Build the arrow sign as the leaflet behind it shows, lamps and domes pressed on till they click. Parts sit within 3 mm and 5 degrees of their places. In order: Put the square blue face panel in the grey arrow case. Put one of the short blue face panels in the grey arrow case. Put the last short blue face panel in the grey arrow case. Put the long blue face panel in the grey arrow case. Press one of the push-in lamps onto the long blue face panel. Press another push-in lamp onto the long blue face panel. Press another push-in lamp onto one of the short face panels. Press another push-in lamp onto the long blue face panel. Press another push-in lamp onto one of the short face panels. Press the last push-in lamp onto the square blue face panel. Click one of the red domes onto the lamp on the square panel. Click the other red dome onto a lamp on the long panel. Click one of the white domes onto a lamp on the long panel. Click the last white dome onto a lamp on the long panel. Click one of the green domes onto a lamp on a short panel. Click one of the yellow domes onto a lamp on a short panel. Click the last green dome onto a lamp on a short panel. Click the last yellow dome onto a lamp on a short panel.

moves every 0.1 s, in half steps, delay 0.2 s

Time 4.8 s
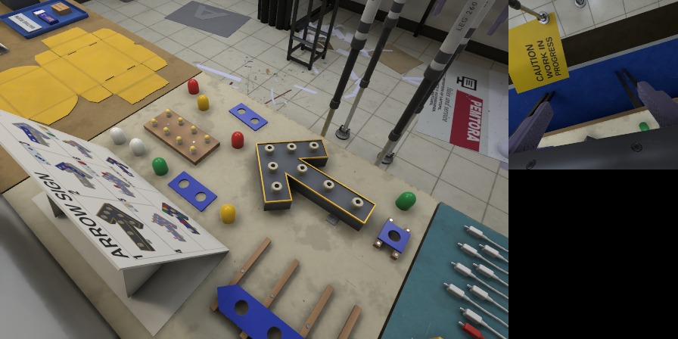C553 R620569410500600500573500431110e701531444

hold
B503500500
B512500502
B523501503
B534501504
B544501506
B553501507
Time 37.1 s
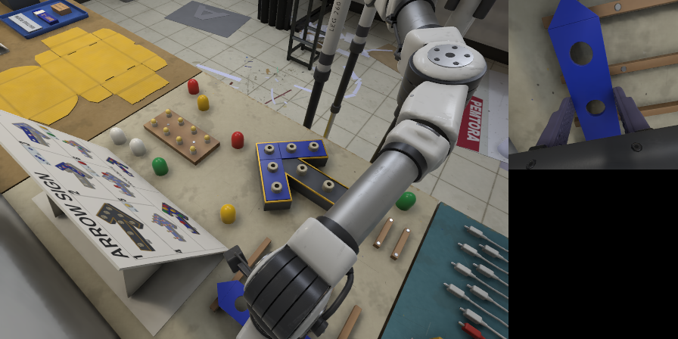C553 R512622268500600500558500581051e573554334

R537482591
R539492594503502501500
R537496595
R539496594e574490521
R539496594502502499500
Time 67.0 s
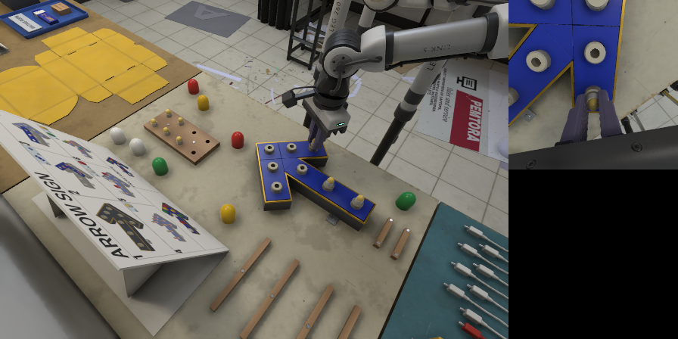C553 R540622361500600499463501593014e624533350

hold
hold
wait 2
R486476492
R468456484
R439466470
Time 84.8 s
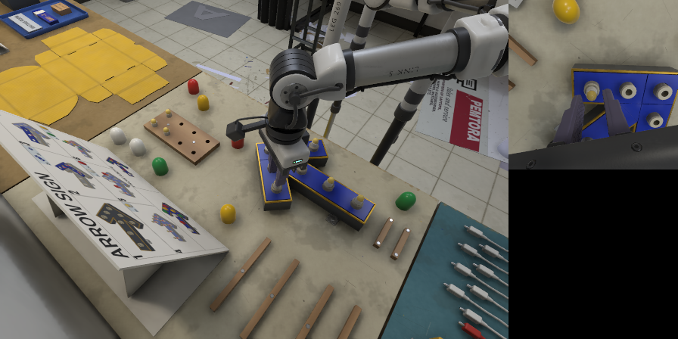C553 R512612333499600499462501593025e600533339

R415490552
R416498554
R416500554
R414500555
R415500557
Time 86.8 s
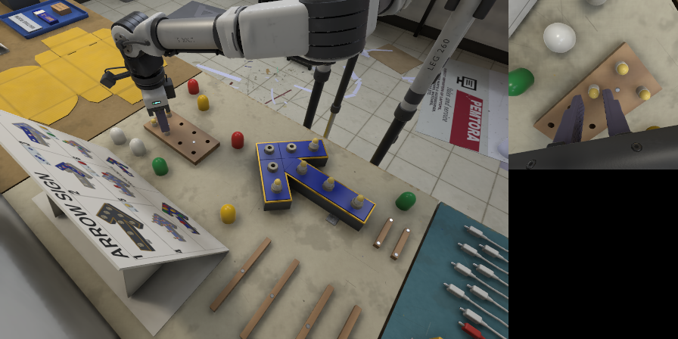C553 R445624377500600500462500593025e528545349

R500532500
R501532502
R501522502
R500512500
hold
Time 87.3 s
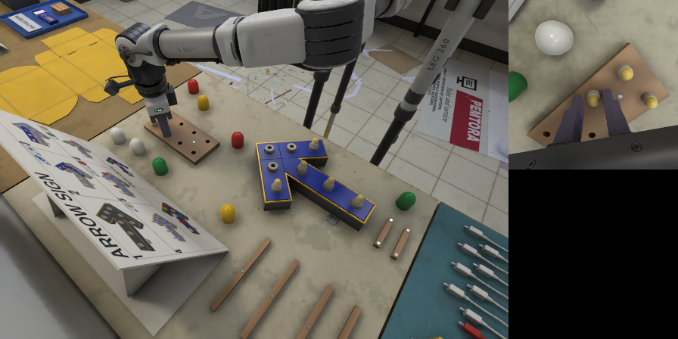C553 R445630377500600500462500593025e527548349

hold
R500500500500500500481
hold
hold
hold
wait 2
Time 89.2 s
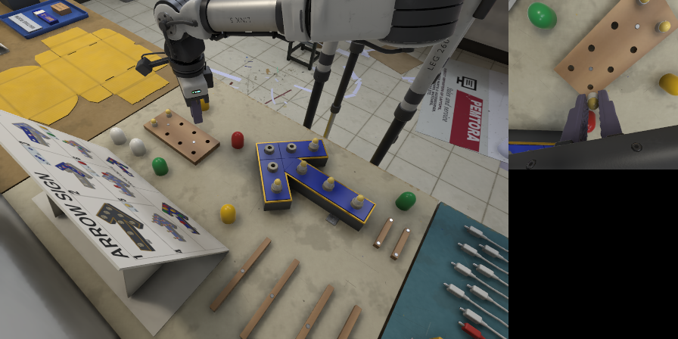C553 R477613370499600499462500593014e556533339

R605500479502500499500e608494490
R605500479
R605500479
R605500479
R603502479
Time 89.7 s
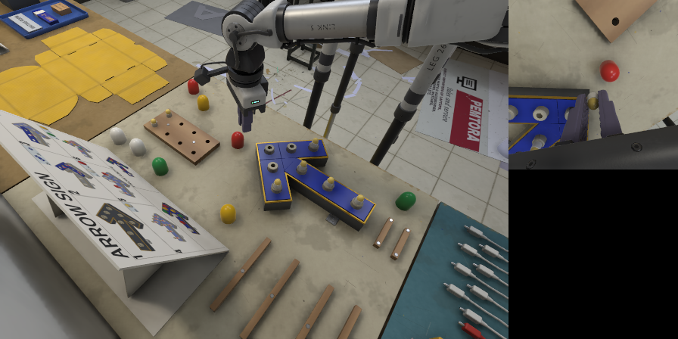C553 R503613365499600500462500593014e585530338

R597506480
R573514485
R546520491
R522516496
hold
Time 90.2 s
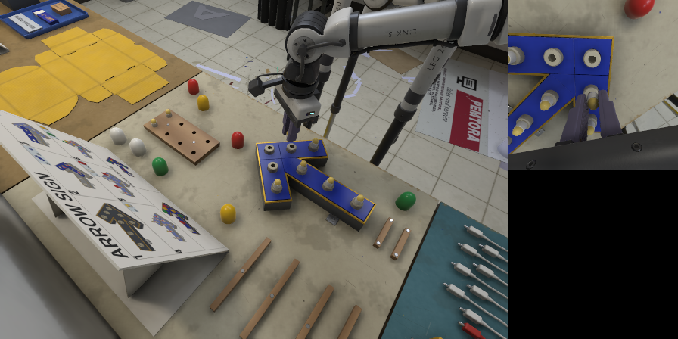C553 R526616360500600500462500593014e609529344

hold
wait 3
R499500498
hold
hold
hold
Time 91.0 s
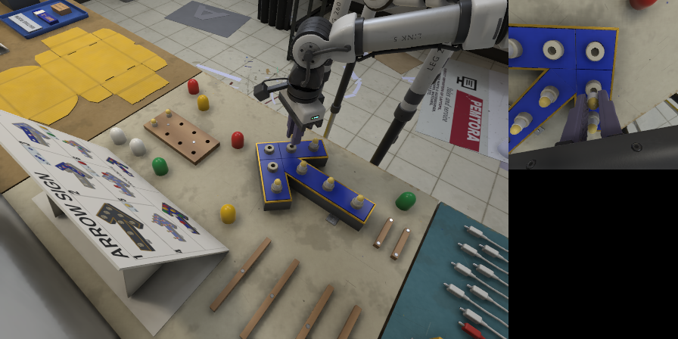C553 R526617360500600500462500593014e610529344

R500506500
R500512500
R500514500499500503500
R500514500
R500514500500500500500
R500514500
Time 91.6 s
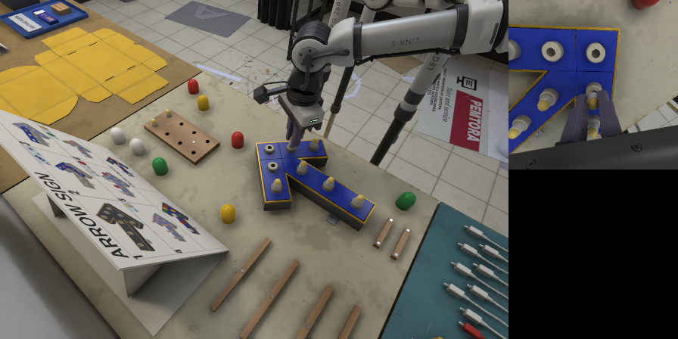C553 R526619360499600499462500593014e610531343

R499516498
R499514498
R499516498
R499520498
hold
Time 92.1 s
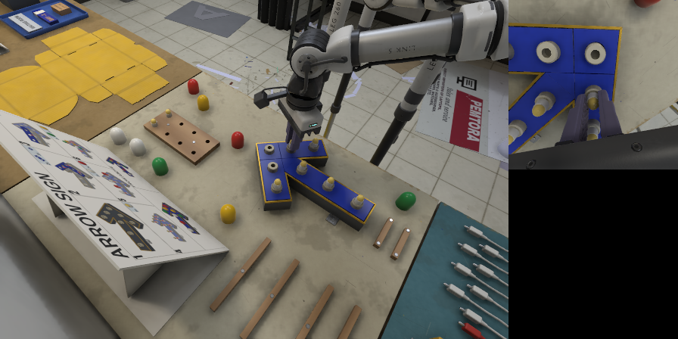C553 R526621360499600499462500593014e609532343

R499516498
R499506498
R499496498
R499494498
hold
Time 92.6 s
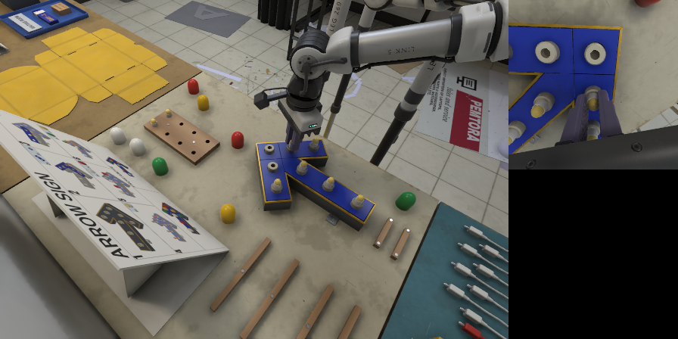C553 R526622360500600500462500593015e609532343

hold
R499496498500500500510
R499500498
hold
hold
hold
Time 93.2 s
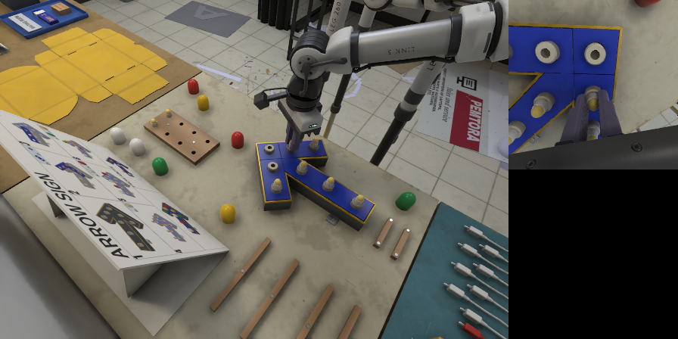C553 R526622360500600499462500593015e609532343

hold
hold
hold
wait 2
R496468501
R487436505
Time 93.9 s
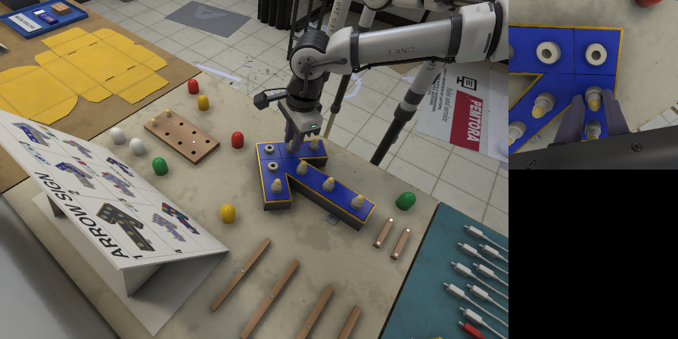C553 R526621360500600500462500593025e609532343

R459436516
R427452528500500500503
R409474537
R404490539
R402498540
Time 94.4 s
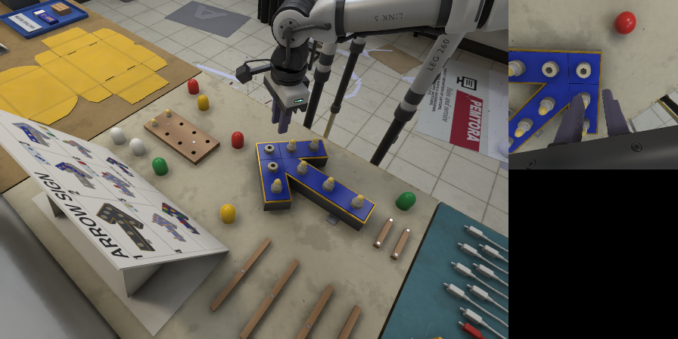C553 R509608367499600500462500593028e595525341

R403500542500500500500
R401500543
R400500541
R402500540
R402500540
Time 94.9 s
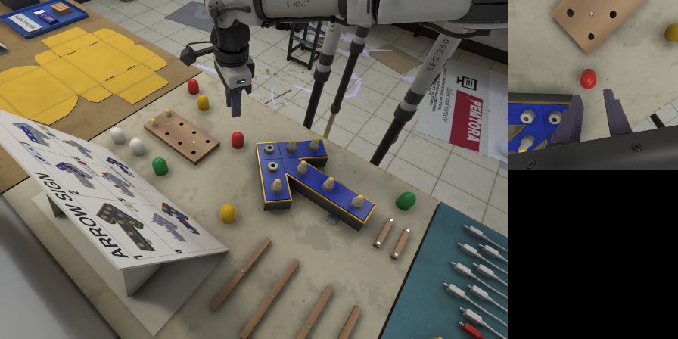C553 R484608377500600500462500593028e563527339

R400500541
R400502541
R402508540
R406518539
R419542534
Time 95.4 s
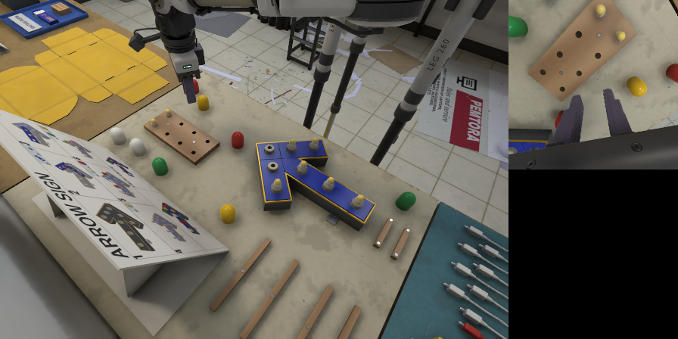C553 R455609389500600500462500593028e535532348

R437564525
R465566514
R487554505
R497532499
R499510498500502500500
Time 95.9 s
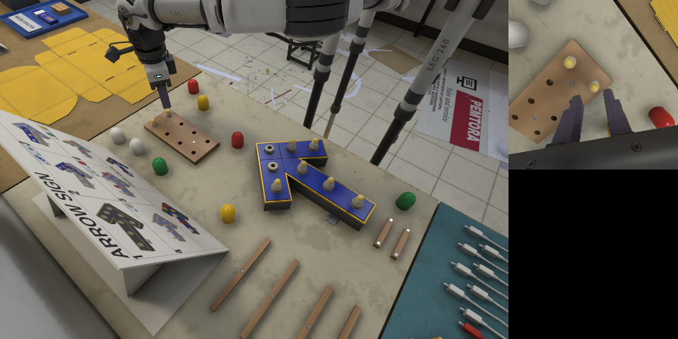C553 R443624394500600500462500593028e521542355

hold
R500500500500500500500
R500504500
R500518500
R501532502
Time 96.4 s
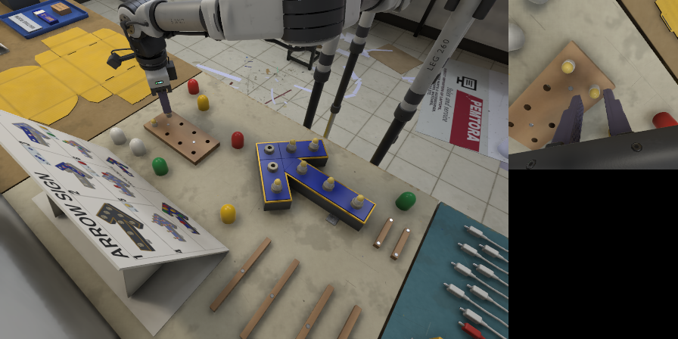C553 R443624394500600500463500593028e521543355

R501532502
R500522500
R500510500
hold
hold
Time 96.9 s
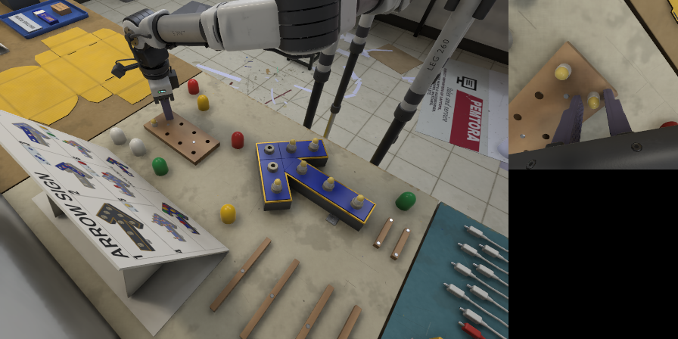C553 R443631394500600500463500593028e520546355

R499500498500500500479
hold
R500500500
hold
hold
hold
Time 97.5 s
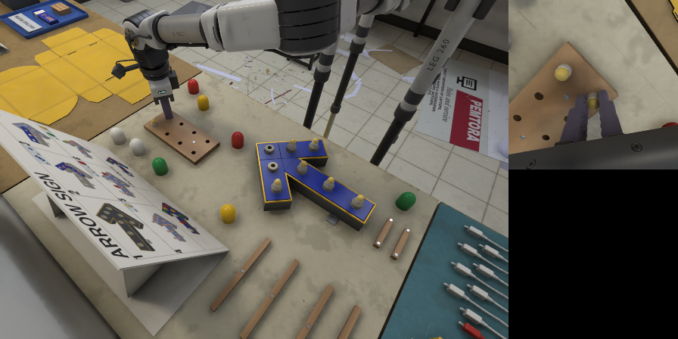C553 R443631394500600500463500593014e520546355

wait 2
R502464499
R507430495
R528420478
R554432462
R574456448
R586480441
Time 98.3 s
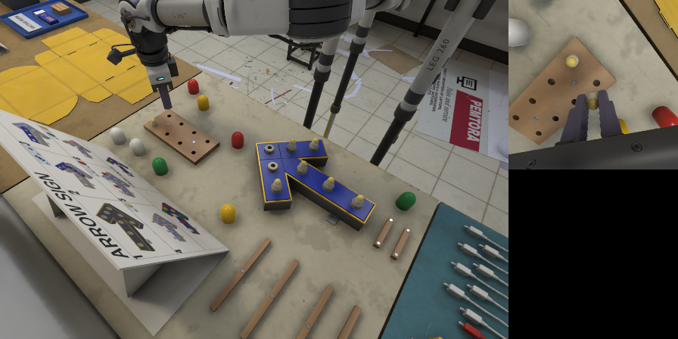C553 R449615390499600500463500593014e528536351

R591496437
R591500437e597492462
R591500437e601494467
R591500437e604492475
R591500435
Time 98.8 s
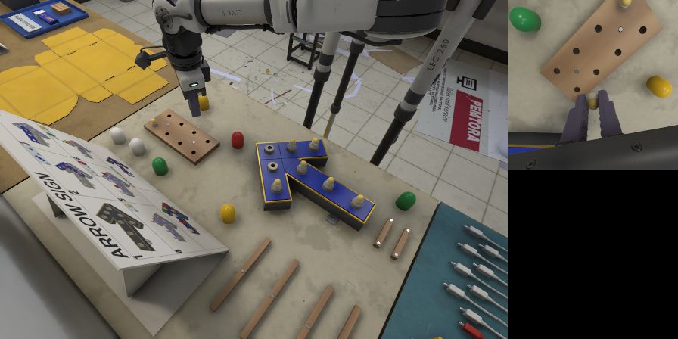C553 R474613373499600500463500593014e555532340

R591500435
R589500438
R589500438
R589502438
R585506442
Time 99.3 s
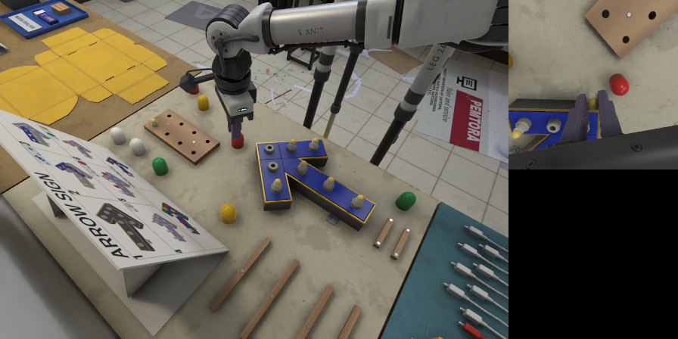C553 R496613357500600500463500593014e584530338

R564514454
R542520471
R520514486500500500500
R507506495
hold
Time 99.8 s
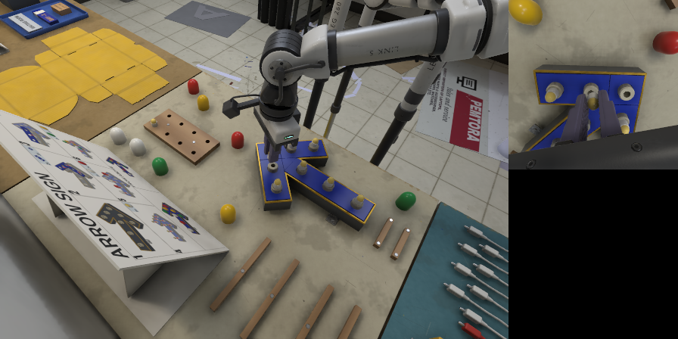C553 R514616344500600500463500593014e600530340

hold
R498504501
R498510501
R498514501
R500514500
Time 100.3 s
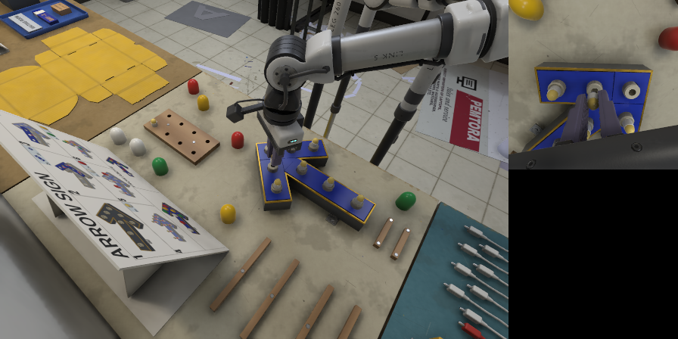C553 R514617344500600500463500593014e599531340

R500514500
R501514502
R500518500
R499520498
R499516498
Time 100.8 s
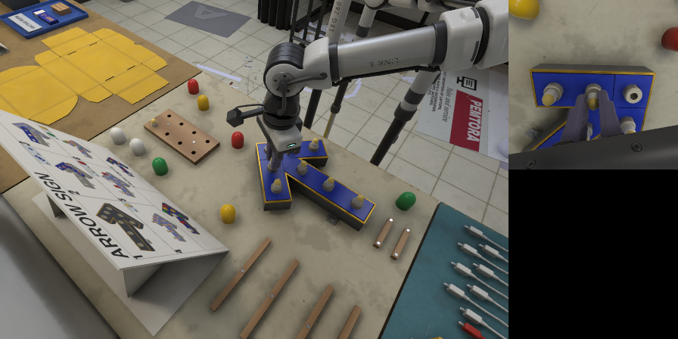C553 R514621345500600500463500593014e599533339

R499518498
R499520498
R499518498
R499506498
R499496498
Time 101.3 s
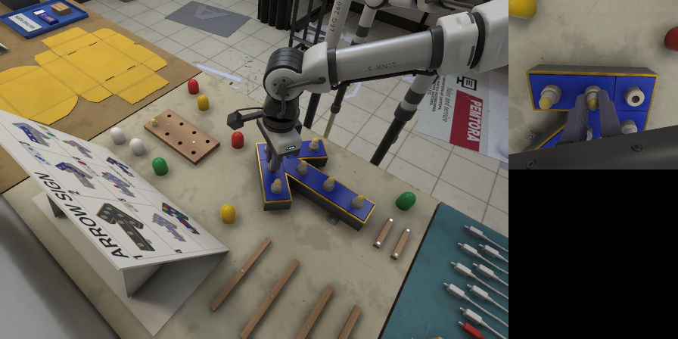C553 R514622345500600500463500593015e599533339

R499494498
hold
hold
R499496498500500500510
R499500498
hold
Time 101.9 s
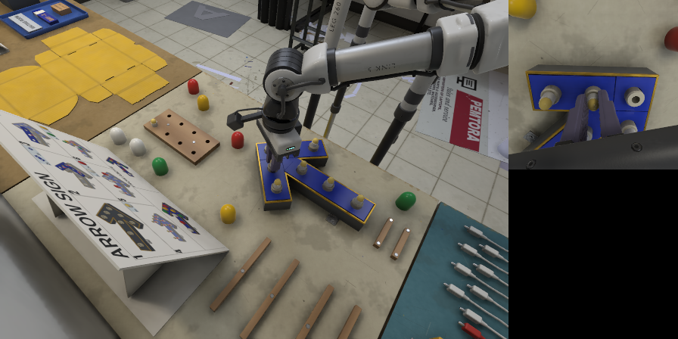C553 R514622345500600500463500593014e599533339

hold
hold
hold
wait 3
R496468501
R487438505
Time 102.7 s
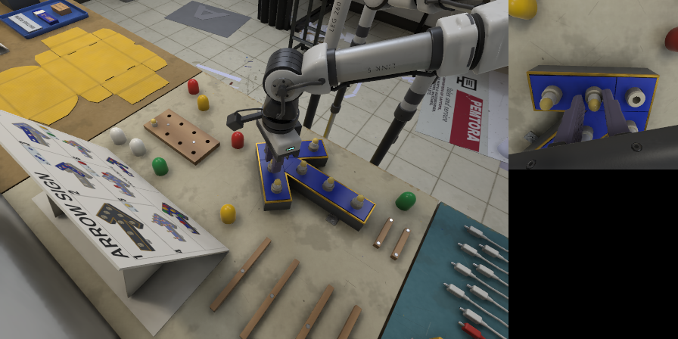C553 R514622344500600500463500593024e599533339

R460436520
R432452535500500500503
R414474544
R408490546
R407496547
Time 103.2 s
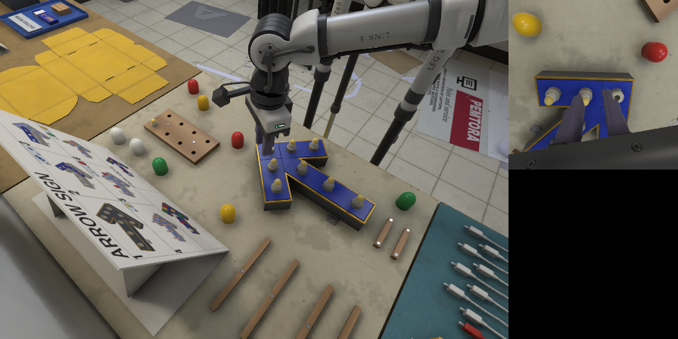C553 R500608351500600500463500593024e587527339

R405500548
R405502548
R405500548
R407500547
R407500547498500501500
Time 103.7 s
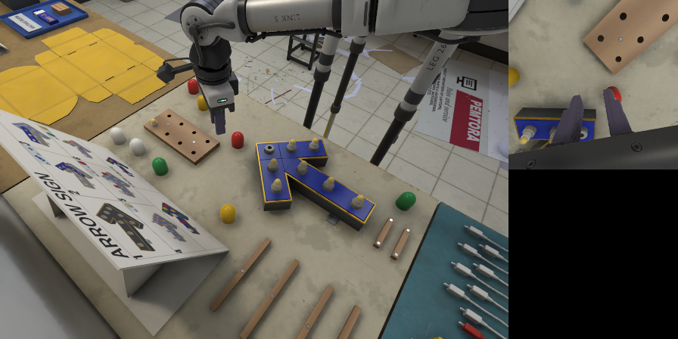C553 R474608364500600500463500593027e559529340

R405500548
R405502548
R407508547
R410518545
R425542538
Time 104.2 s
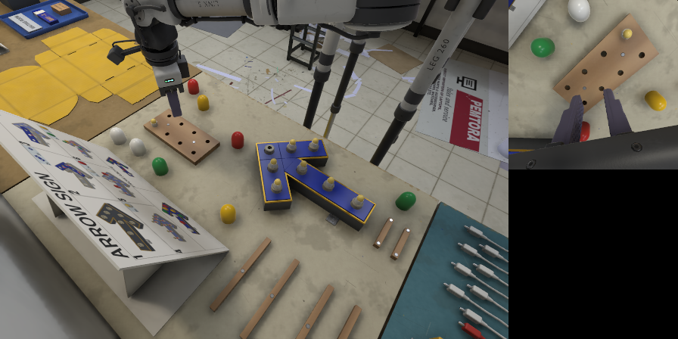C553 R451608376500600500463500593027e532534349

R442564529
R465566516
R487554505
R497530499
hold
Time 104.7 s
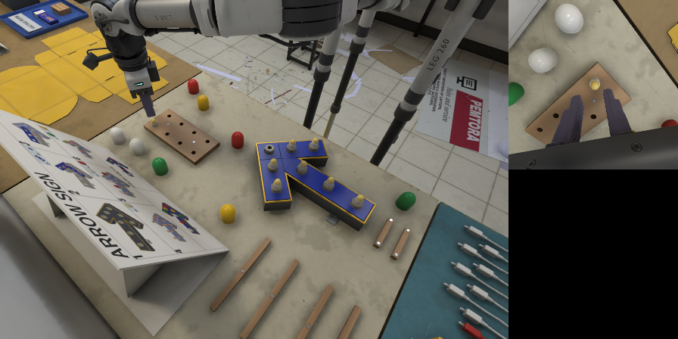C553 R435623384500600500463500593027e518544357

R502502499500500500500
hold
R500500500
hold
R500508500
R500526500
R500534500
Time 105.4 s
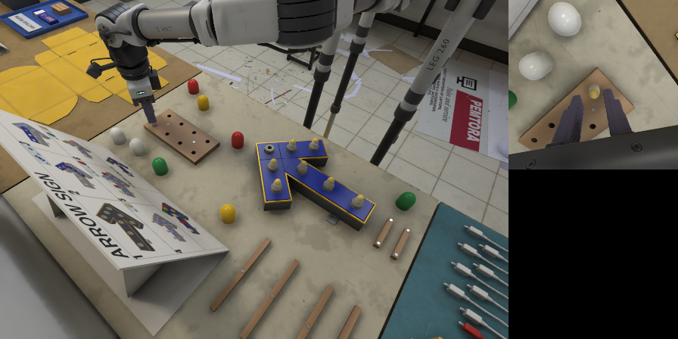C553 R435624384500600500463500593027e518545357

R501528502
R501516502
R500506500
hold
R500500500500500500479
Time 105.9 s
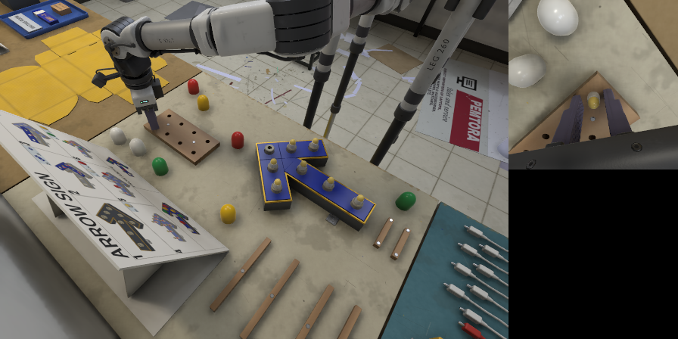C553 R435631384500600500463500593027e517548357

hold
hold
hold
hold
hold
hold
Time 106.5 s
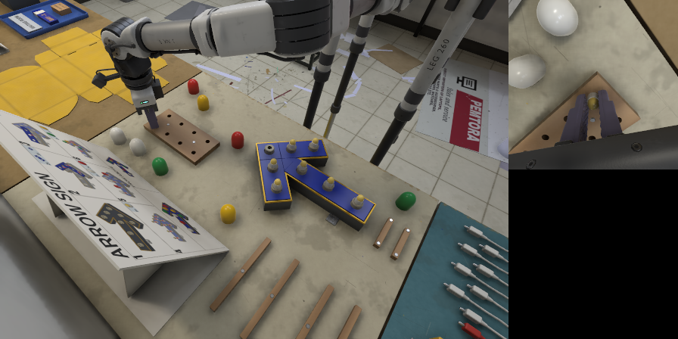C553 R435631384500600500463500593014e517548357

hold
R502468499
R506434498
R528422489
R555430481
R579454472
R595478468
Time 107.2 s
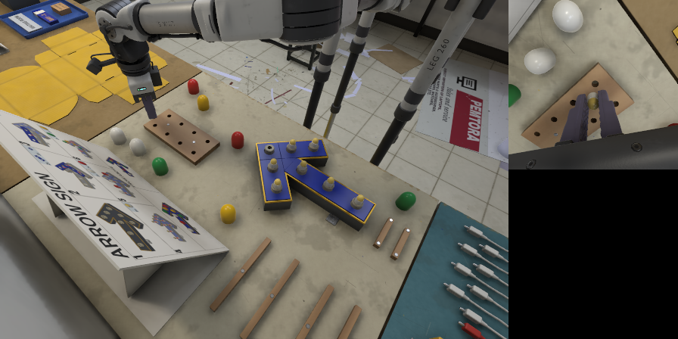C553 R439617383499600499463500593014e525538353

R600492466
R602498465
R603502467
R601502467502500499500e598492471
R600500466
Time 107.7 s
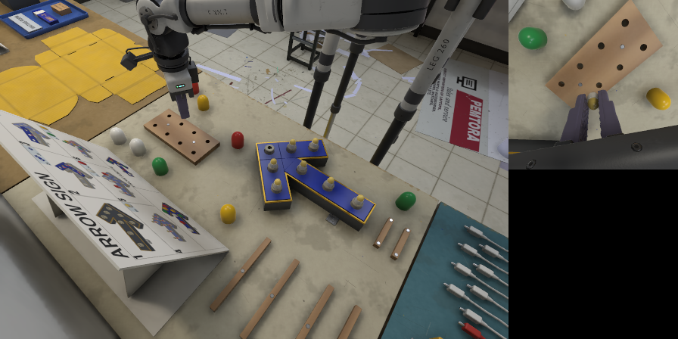C553 R468613373499600499463500593014e549531342

R600500466
R600500466
R601500467
R599502468
R591506469
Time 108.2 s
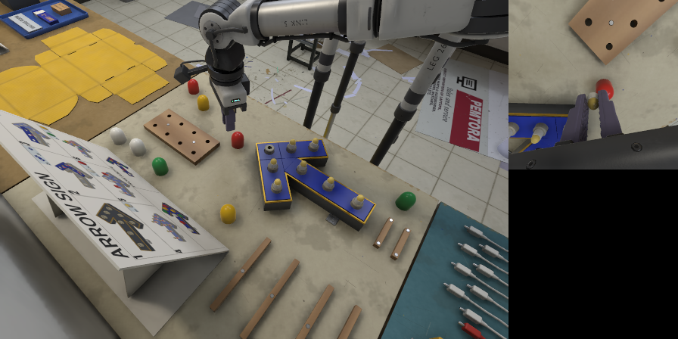C553 R493613364499600500463500593014e578528338

R568514476
R545520485
R522516491
hold
hold
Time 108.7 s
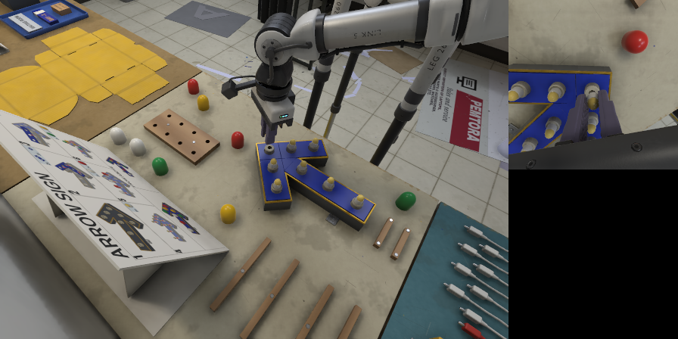C553 R512616358500600500463500593014e595528340

hold
R499506503
R499512503
R498514501
R500512500
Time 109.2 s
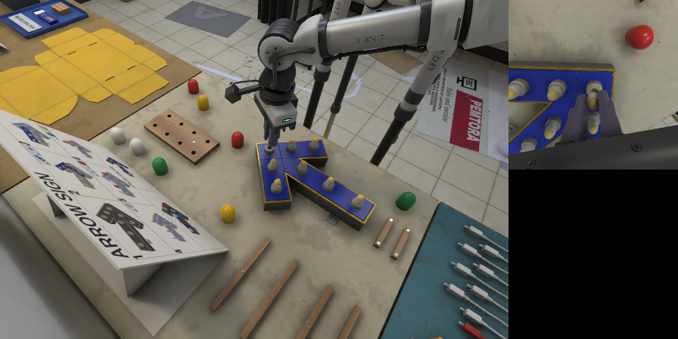C553 R512618358500600500463500593014e595528340

R500514500
R500514500
R499516498499500503500
R500516500
R499516498500500500500
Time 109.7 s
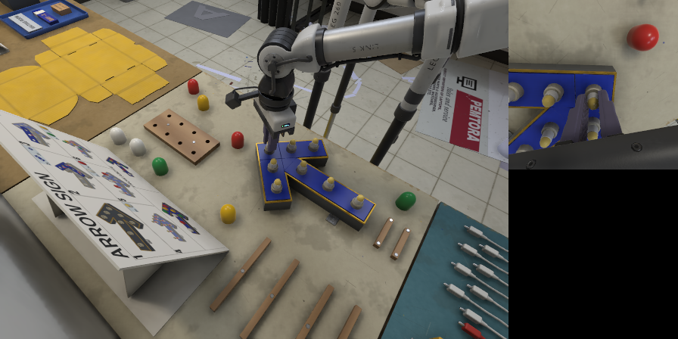C553 R512621358499600499463500593014e594530339

R499520498
hold
R499516498
R499506498
R499498498
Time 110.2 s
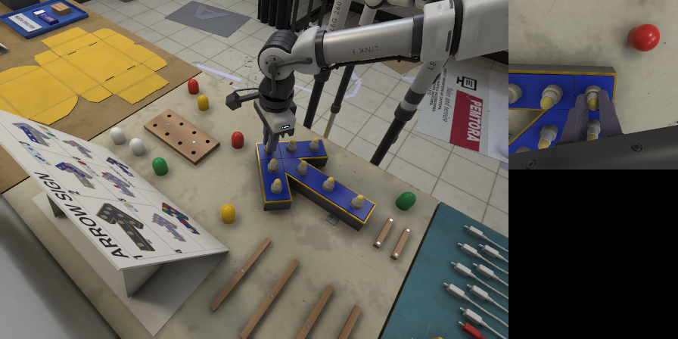C553 R512622358499600499463500593015e594531339

R499496498
R499494498
hold
hold
R499498498500500500510
R499500498
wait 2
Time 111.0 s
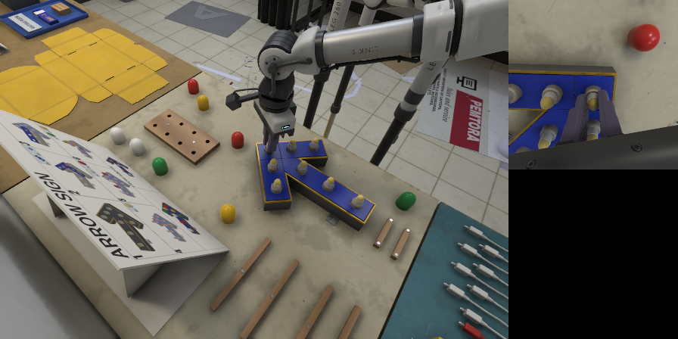C553 R512622358499600500463500593014e594530339

hold
hold
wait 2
R492476495
R479456489500498500500
R451466478500490500500
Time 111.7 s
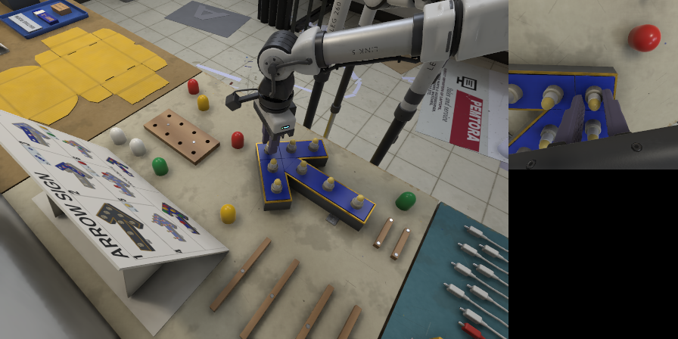C553 R511618357499600500463500593024e594529339

R426486479500482500522
R429498515500480500500
R445502558500480500500
R464510578500480500500
R476522578500482500500
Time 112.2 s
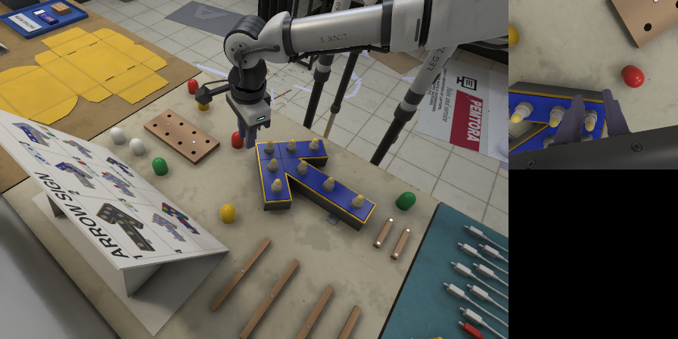C553 R495615363500600500448500585030e578528338

R489534554500486500500
R495538526500492500500
R499524509500496500500
hold
hold
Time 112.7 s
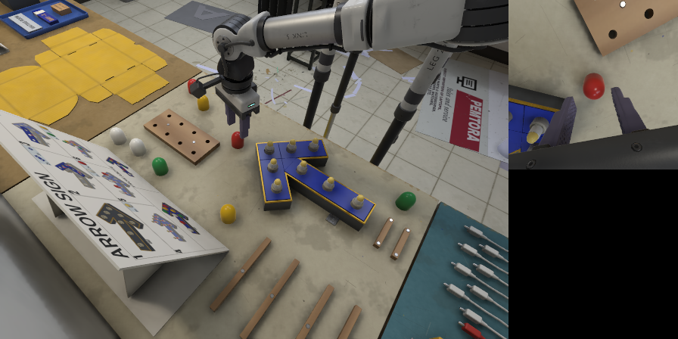C553 R492623372500600500440500580046e568531337

hold
R499516498
R499534498
R497540499
R498538501
R500530500
